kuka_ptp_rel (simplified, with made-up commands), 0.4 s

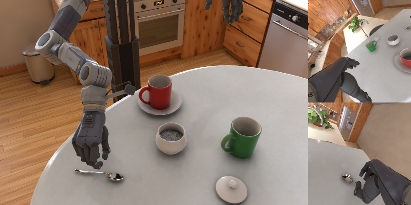R joints 35 69 -64 52 21 -53 62, 755 -373 42, 35 1 -94, 75 -60 27, 7, tips 18 31 107, 18 63 108, 7 43 74, -10 40 66, -21 39 59. L joints 34 105 -60 91 74 -99 55, 524 120 274, 0 0 -100, -100 0 0, 96, tips 15 12 123, 21 -106 124, 4 -106 125, -13 -107 122, -28 -104 102. Torso joints 779. Camera 1229 -448 640, -69 33 -64, 44 90 -1

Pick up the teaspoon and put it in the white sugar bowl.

R: PTP_REL {A1 1.20, A2 -2.09, A3 1.32, A4 -0.69, A5 -3.70, A6 2.12, A7 5.87}
R: GRIP(6.9)
R: SET_little({little_x 0.2, little_y -0.3, little_z 1.1})
